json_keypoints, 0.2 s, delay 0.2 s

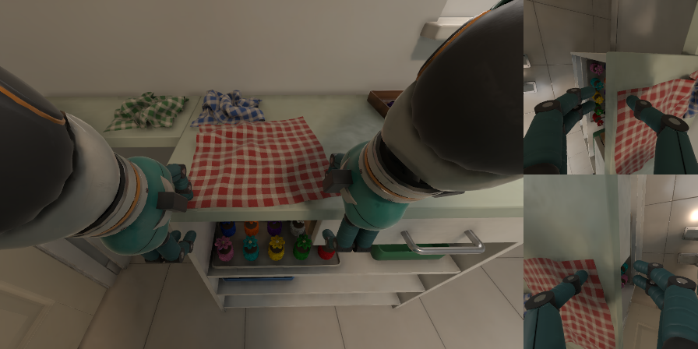R 374 -111 798, 41 0 -91, -91 0 -41, 64, tips 0 -42 145, 12 40 146, -12 40 146. L 359 116 799, 48 0 -87, 87 0 48, 43, tips 0 31 145, 12 -29 147, -12 -30 147. Base. Head 0 44. Camera 190 0 1046, 72 0 -69, 0 -100 0
{"right": {"points": [324.5, -111.1, 907.3, 412.2, -111.0, 815.2, 335.3, -110.6, 780.6], "thumb": [0.0, -41.7, 145.5], "index": [11.5, 39.8, 146.4], "middle": [-11.5, 39.7, 146.4]}, "left": {"points": [300.5, 116.2, 904.4, 386.4, 116.2, 814.8, 330.9, 116.4, 784.0], "thumb": [0.0, 31.1, 145.4], "index": [11.5, -29.4, 146.6], "middle": [-11.5, -29.6, 146.7]}, "base": [0.0, 0.0, 0.000], "head": [0.001, 0.767]}

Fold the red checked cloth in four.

{"right": {"points": [317.7, -111.0, 905.2, 403.8, -110.9, 813.8, 337.4, -110.6, 781.2], "thumb": [0.0, -36.4, 145.5], "index": [11.5, 34.5, 146.4], "middle": [-11.5, 35.4, 146.4]}, "left": {"points": [297.4, 116.1, 902.5, 381.9, 116.1, 812.5, 331.8, 116.3, 784.0], "thumb": [0.0, 31.7, 145.2], "index": [11.5, -26.7, 146.2], "middle": [-11.5, -25.9, 146.2]}}
